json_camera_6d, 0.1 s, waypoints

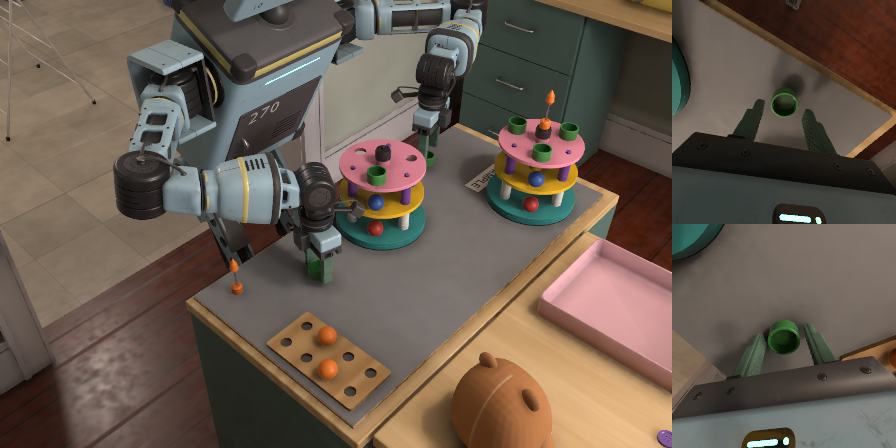R -36 90 1423, 1 76 64, 52 55 -66, 54. L 225 -186 1701, 1 76 65, 49 -57 66, 54. Base. Camera 1022, -1 -76 -65
{"right": {"position": [-0.036, 0.090, 1.423], "rotation": [0.856, -0.340, 0.389, 0.516, 0.548, -0.658], "gripper": 0.054}, "left": {"position": [0.225, -0.186, 1.701], "rotation": [-0.870, -0.311, 0.382, 0.492, -0.567, 0.660], "gripper": 0.054}, "base": [0.000, 0.000, 0.000]}

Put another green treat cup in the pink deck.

{"right": {"position": [-0.036, 0.089, 1.423], "rotation": [0.856, -0.344, 0.385, 0.516, 0.548, -0.658], "gripper": 0.037}, "left": {"position": [0.225, -0.187, 1.701], "rotation": [-0.865, -0.316, 0.389, 0.501, -0.565, 0.656], "gripper": 0.054}, "base": [0.000, 0.000, 0.001]}
